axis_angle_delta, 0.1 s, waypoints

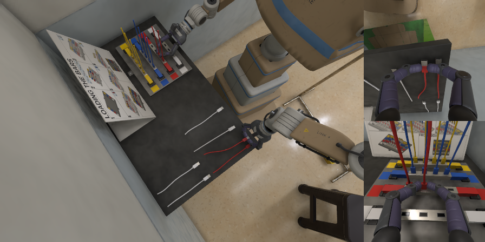R 494 -212 46, 90 18 -40, 19 -98 0, 8, tips 0 -13 144, 0 12 145. L 311 317 9, 22 2 -97, -9 100 0, 8, tips 0 13 129, 0 -12 131. Base. Camera 629 321 860, -11 -22 -97, -91 42 0

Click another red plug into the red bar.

right position: -0.7 -0.5 0.6; rotation: 0.09 -0.99 -0.14 0.7; gripper: 1.9; thumb: 0.0 -0.8 0.0; index: 0.0 0.9 0.0
left position: 0.0 -0.1 4.4; rotation: 0.08 -0.56 0.82 0.1; gripper: 0.0; thumb: 0.0 -0.5 -0.2; index: 0.0 0.6 -0.2
base: 0.0 0.0 -0.1
